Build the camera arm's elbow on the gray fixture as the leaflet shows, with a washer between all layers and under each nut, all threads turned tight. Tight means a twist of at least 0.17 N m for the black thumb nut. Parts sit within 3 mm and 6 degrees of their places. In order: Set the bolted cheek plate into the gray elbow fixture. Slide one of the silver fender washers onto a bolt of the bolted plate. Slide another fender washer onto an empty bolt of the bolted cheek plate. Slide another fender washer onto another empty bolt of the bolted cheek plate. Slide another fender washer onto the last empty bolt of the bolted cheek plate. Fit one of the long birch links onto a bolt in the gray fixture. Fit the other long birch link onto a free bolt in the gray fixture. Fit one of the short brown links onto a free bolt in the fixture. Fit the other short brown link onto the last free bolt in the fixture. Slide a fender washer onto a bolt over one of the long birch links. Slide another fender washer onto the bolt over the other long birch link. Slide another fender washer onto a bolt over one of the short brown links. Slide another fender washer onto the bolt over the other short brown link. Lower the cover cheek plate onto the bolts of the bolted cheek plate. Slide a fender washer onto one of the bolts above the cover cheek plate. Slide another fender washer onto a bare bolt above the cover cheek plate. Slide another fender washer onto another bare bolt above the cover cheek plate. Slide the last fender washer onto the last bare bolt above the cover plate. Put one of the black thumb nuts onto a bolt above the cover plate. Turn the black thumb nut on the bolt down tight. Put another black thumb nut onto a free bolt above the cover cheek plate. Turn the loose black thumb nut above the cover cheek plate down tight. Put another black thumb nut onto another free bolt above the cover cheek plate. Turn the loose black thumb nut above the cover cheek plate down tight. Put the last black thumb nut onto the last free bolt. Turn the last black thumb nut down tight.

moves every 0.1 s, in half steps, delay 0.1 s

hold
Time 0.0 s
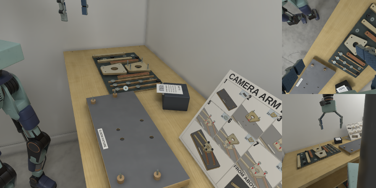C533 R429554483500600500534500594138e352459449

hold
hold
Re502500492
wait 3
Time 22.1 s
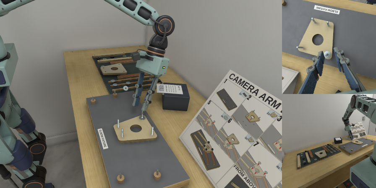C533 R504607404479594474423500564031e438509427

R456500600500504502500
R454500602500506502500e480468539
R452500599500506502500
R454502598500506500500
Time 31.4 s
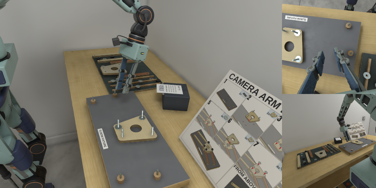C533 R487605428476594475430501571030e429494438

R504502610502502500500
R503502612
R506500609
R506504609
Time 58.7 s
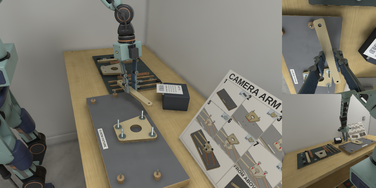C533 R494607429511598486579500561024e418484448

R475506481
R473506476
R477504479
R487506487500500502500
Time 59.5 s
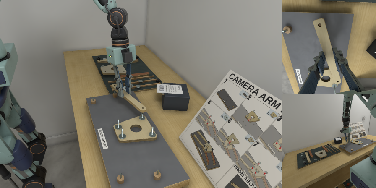C533 R488610424510598486579500561024e417482446

R500518500
R500516500
R500514500
R500520500
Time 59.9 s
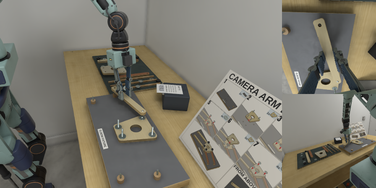C533 R488613424510598486579500561024e419484446

R500524500
R500518500
R500510500
R500506500
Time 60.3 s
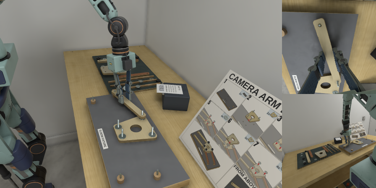C533 R488617424510598486579501561024e421486447

hold
hold
R500502500500500500510
R500502500500500500509
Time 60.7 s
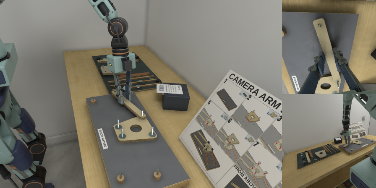C533 R488618424510599486579500561024e421486446

hold
hold
R498498500
R500482500
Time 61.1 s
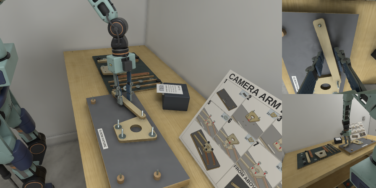C533 R488618425510599486579500561034e421486446

R500460502
R497444520500494500500
R491440546502488500500
R484458575502480502500
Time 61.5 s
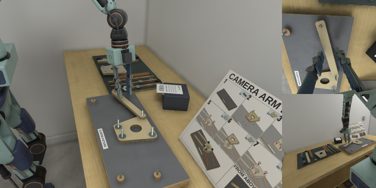C533 R488609428511599487577500563034e417482447

R478486595502472504500
R478500607502468504500
R476502609504468504500
R476502609504468504500
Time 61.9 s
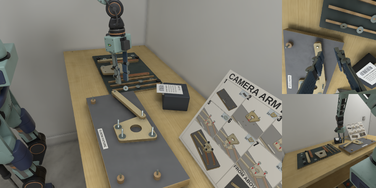C533 R483605448511599491563500578034e411478452

R476502609504470504497
R476502611504470504500
R476500607502468504500
R478500609502468504500
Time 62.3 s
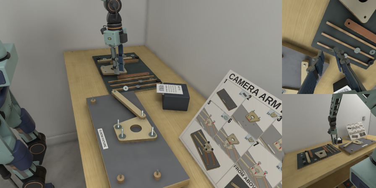C533 R478606472510599495543500590031e408478458

R478502609502470504500
R476502607504470504500
R476500607504468504500
R476500607502468504500
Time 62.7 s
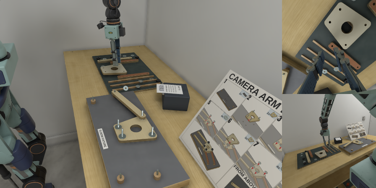C533 R473606496507600498520500598031e407481465

R478500607502470504500
R476502609502468504500
R478502607502468504500
R476502607500470504500
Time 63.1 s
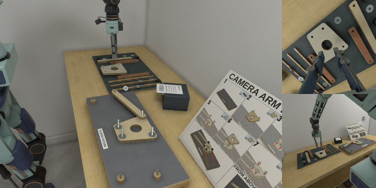C533 R468606519504600500496500600031e407486473

R476502607500470504497
R478506607500470504500
R478514603502470504500
R483542579502476502500
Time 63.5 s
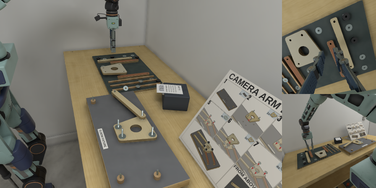C533 R463607543501600500474501596028e409496484

R489570549500486500500
R495568524500494500500
R500546508502498500500
R500522500
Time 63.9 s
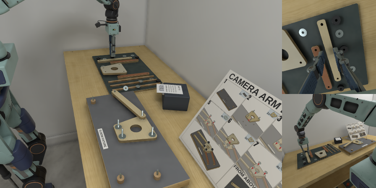C533 R460620553500600499464501593028e411509492

R500510498
hold
hold
R500500498
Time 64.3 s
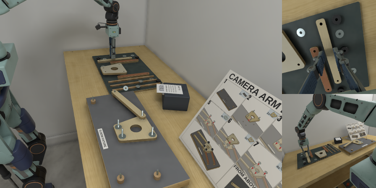C533 R460622552500600500464500593028e411510493

hold
hold
R498510500
R496522502
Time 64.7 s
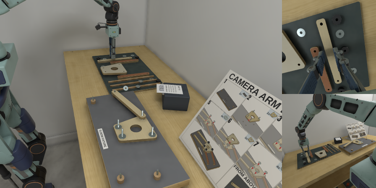C533 R460622552500600500464500593028e411510493

R498528502
R500522500
R500512500
R500506500
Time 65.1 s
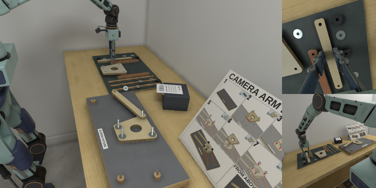C533 R460627552500600500464500593028e412513494

hold
hold
R500500500500498500488
hold
R500500500500500500500
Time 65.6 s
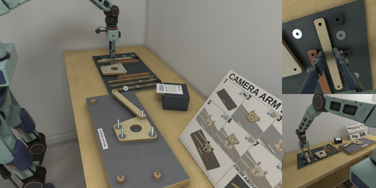C533 R460627552500600500464500593028e412513494

hold
hold
hold
hold
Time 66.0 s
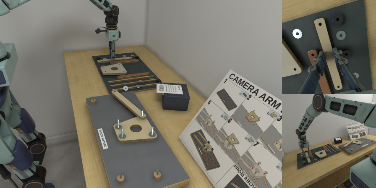C533 R460627552500600500464500593024e412513494

hold
R500480500
R500456498
R500426496500502500500
R501410488500504500500
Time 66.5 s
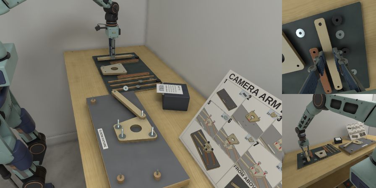C533 R460621552500600500464500593024e411510493

R504416460500510500500
R506440428500518502500
R509470406500526502500
R508490396498528502500
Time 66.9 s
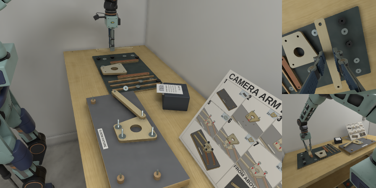C533 R461605541500600501473499596024e408497485

R508500396498528502500e499456448
R510500394498528500500e499460448
R510500394498528500500
R508500396498528500500
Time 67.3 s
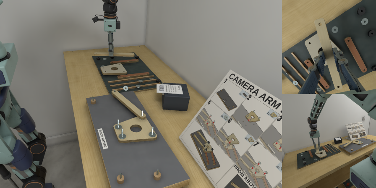C533 R463605518500600501495499600024e408486474

R508500398498528500500
R508500398500528500500
R510500394500528502500
R508500396498528502500
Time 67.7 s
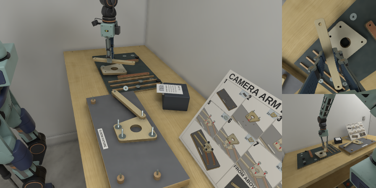C533 R465605496500600501516499599024e406479464

R508500396498528500500
R508500398498528500500
R510500394498530500500
R510500396500528500500
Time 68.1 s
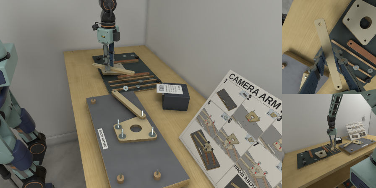C533 R467605473500600500537500593024e406476455

R508500396500528500500
R508500396498528500500
R510500394498528500500
R510500396498528500500
